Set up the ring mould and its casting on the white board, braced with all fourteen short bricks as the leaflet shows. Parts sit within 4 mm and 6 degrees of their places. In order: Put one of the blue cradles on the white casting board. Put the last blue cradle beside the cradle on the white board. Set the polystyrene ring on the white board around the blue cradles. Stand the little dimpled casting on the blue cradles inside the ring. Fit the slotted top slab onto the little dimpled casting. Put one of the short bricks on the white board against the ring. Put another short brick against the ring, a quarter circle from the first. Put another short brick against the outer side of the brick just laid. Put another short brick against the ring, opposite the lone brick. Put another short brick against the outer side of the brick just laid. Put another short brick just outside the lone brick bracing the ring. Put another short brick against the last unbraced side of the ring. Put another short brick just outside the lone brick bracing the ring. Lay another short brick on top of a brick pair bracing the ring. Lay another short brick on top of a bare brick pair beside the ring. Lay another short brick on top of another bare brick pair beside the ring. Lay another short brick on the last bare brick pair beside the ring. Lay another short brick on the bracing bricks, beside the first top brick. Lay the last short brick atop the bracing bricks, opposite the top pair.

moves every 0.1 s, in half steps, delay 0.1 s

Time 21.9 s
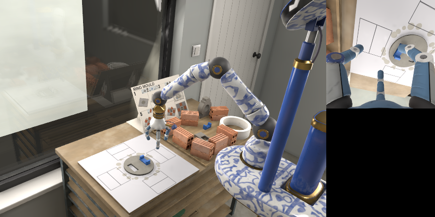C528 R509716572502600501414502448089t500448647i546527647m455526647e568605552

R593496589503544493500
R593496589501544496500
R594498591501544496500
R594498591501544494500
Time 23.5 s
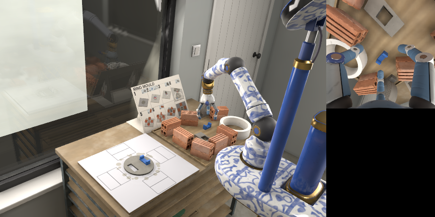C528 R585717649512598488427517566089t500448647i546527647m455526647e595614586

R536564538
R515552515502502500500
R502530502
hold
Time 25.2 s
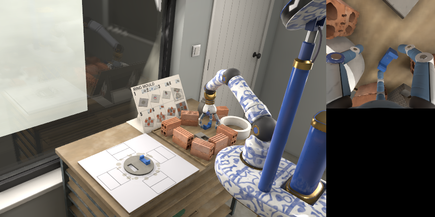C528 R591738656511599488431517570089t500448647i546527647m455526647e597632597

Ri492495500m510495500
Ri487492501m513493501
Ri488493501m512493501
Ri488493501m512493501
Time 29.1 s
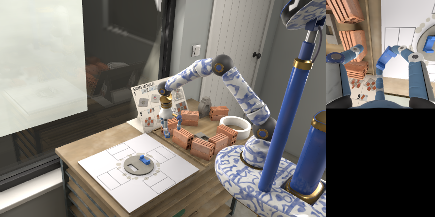C528 R520710584517598504405518476071t500447647i536517649m465516649e572603554

R411502414498464502500
R412502416500464502500
R409504414500462502500
R411508414500464500500
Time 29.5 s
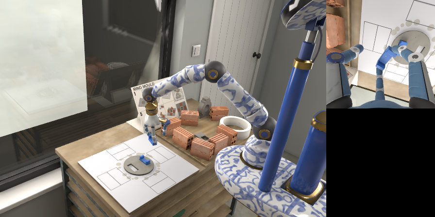C528 R501710566515599508414517451071t500447647i536517649m465516649e563608547

R414522415500466500500
R421542422500470502500
R439566439500480502500
R459582459500490502500
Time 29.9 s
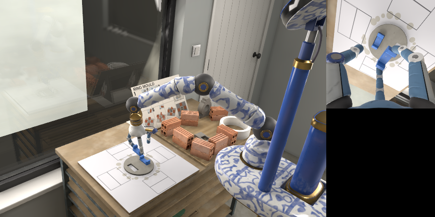C528 R484716549513598512428518433071t500447647i536517649m465516649e552621539

R478574480500496502500
R493554493
R500528502
hold
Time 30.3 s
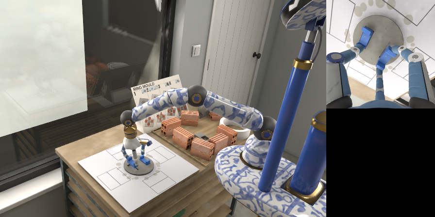C528 R480730545513598512430518431071t500447647i536517649m465516649e545633536

R500500502
hold
hold
R502508498498500502500
R503516493
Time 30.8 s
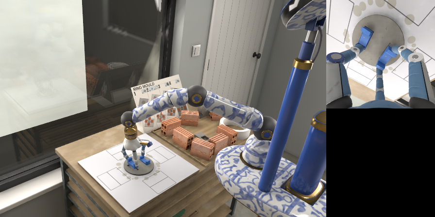C528 R480731545512599512430517431071t500447647i536517649m465516649e545633536

R503518495498498500500
R502514498
R500512500
R500512500
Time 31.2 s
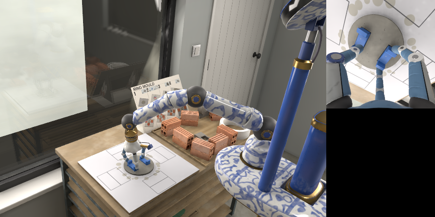C528 R480734544512599511430516430071t500447647i536517649m465516649e545634536

hold
hold
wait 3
Ri514508500m486508500
Ri517510500m483510500
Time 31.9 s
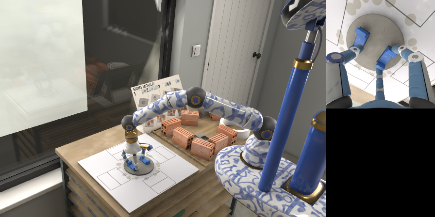C528 R480735544511599511430516430071t500447647i536517649m465516649e545635536

Ri519511500m481511500
Ri508505498m492506498
R500500500i498501498m502501498
Ri495499498m505500498
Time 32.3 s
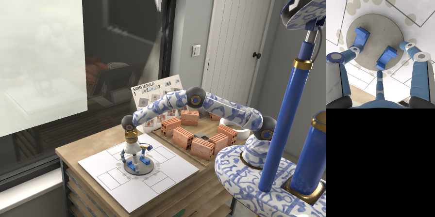C528 R480736544512599511430516430098t500447647i553527649m448527649e545635536

Ri494499499m505499499
Rm503500499
Ri498500499
hold
hold
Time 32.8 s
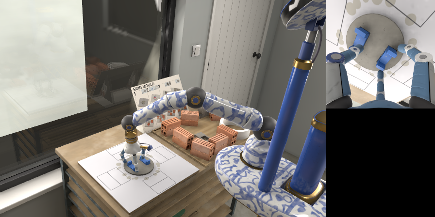C528 R480736544512599511430516430089t500448647i546526647m454526647e545636536

hold
R502480502t500494500i505503500m495503500
R505458503t500492500i506504500m494504500
R516434511500502500500
R531422524500506500500i503502500
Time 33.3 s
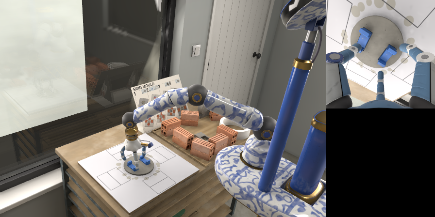C528 R481730544511599511430516430100t500441647i550529647m450529647e546632536

R560426543498512502500
R583442559498516502500e560410525
R597464568498520500500
R602482571498522500500
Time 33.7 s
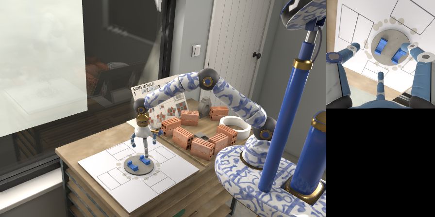C528 R494716554510599510424514437103t500440647i552530647m449530647e556615540

R603494575496522501500
R605496575496522501500
R604498573498522500500
R604498571498522500500
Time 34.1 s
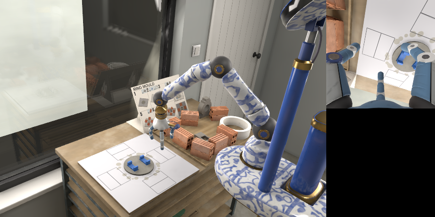C528 R515715570509599506415511449104t500440647i552530647m449530647e569603547

R602498573498522500500
R602496573498522500500
R604496573498522502500
R604498573498522502500
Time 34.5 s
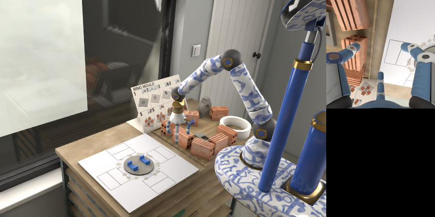C528 R537715585509600503407509463104t500440647i552530647m449530647e581596553

R602498573498522502500
R600498574500520500500
R602498571500522500500
R602498573500522502500
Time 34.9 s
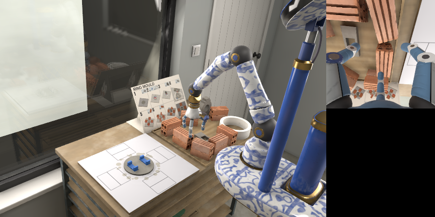C528 R558714601507600502403507478104t500440647i552530647m449530647e592593559

R602498573501522504500
R602498573500522502500
R602496573500522502500
R602498573500522502500
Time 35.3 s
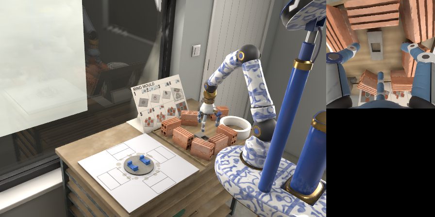C528 R580714616505600500400505494104t500440647i552530647m449530647e602592566

R602498573500522502500
R602498573500522502500
R602498573500522502500
R602500571501522504500
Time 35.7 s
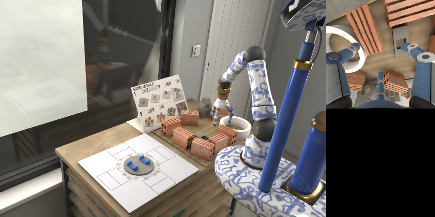C528 R601713632502600499401502510104t500440647i552530647m449530647e611595573

R602502573503522504500
R600506572502520502500e537534542
R593520567502514502500e534542546
R579534560502510502500
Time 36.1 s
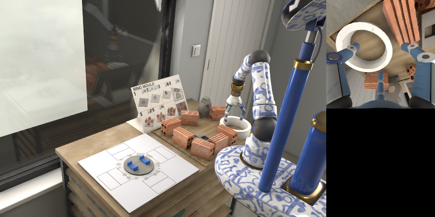C528 R622714648500600499403500525104t500440647i552530647m449530647e621601582

R555540540
R524540520
R505526505
hold
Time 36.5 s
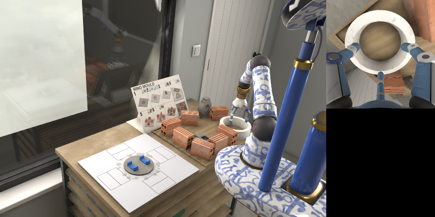C528 R632722655499600500404499528104t500440647i552530647m449530647e626610590

hold
hold
hold
R498522502
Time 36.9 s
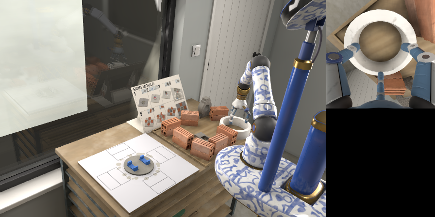C528 R632723655499600500404499528104t500440647i552530647m449530647e626611591

R496546503
R498550502
R500538500
R500522500
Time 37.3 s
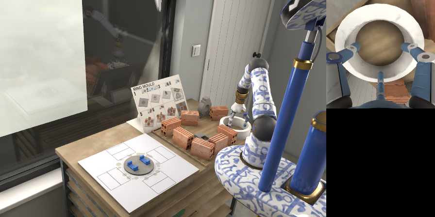C528 R632731655499600500404499528104t500440647i552530647m449530647e626615594

hold
hold
hold
Rt500491500i508505500m490505500
Rt500493501i509505500
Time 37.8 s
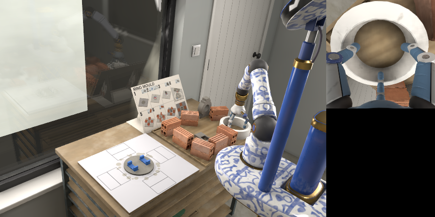C528 R632733655499600500404499528104t500440647i552530647m449530647e626617595

Rt500493501i509505500m490505499
Rt500493500i508504499m491505498
Rt500492499i507504499m492505498
Rt500492499i507504499m494504499
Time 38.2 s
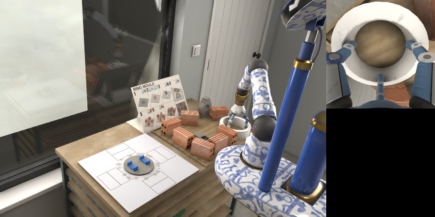C528 R632733655499600500404499528126t500430648i562536647m437536647e626617595

Rt500491498i508505498m494504499
Rt500490497i510506497m493506498
Rt500487496i513508495m490508496
Rt500485495i515510493m487510494
Rt500484494i517512492m484512492
Rt500482493m483512491
R500498498
R500484500
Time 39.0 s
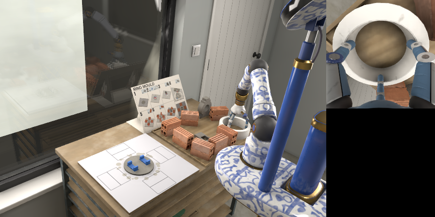C528 R632733655499600500404499528129t500429648i563536648m436536648e626617594

R500470500
R500460500
R500460500
R500474500
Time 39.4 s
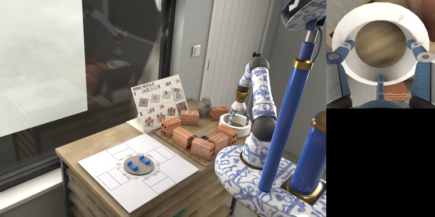C528 R632726655499600500404499528129t500428647i563536648m437536648e626613592

hold
hold
hold
R500466500
R498430498
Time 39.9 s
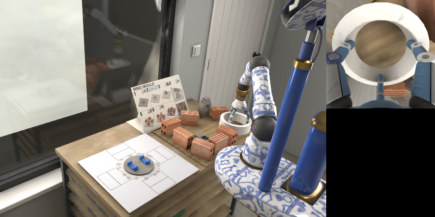C528 R632724655499600500404499528129t500428647i563536648m437536648e626612591

R488404490
R469402480500500498500
R438432457
R410470437
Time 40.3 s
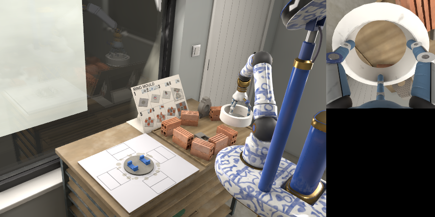C528 R629707653500600501404500528129t500428647i563536648m437536648e624602583

R398492427
R395500423
R395502423
R395502425
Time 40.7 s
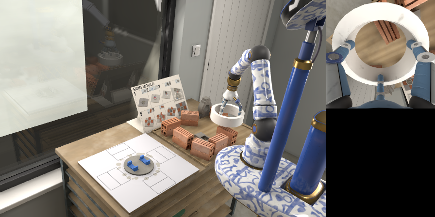C528 R609703639500600501404500528129t500428647i563536648m437536648e616593572

R395502425
R395502423
R395500425
R395500425
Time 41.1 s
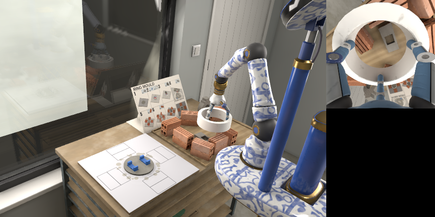C528 R587704623501600501404500528129t500428647i563536648m437536648e608589564

R395502425
R395502425
R395502425
R397502425
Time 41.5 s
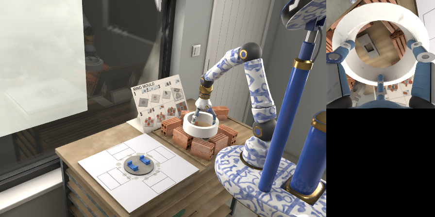C528 R565704606501600500404501528129t500428647i563536648m437536648e600588557

R395502425
R395502425
R397502425
R397502425
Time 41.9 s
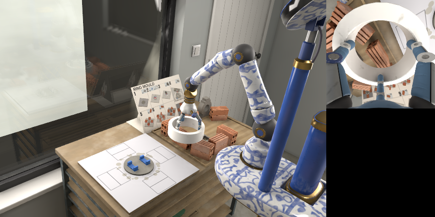C528 R546705592501600500404501528129t500428647i563536648m437536648e591589552

R395502425
R395502425
R395502425
R395502425
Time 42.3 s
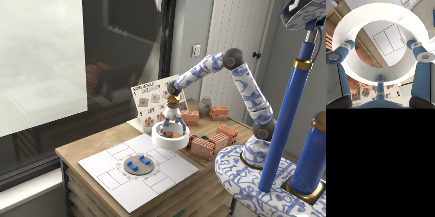C528 R521705574501600500404501528129t500428647i563537648m437536648e579594547

R395502425
R397504425
R400514426
R407530433
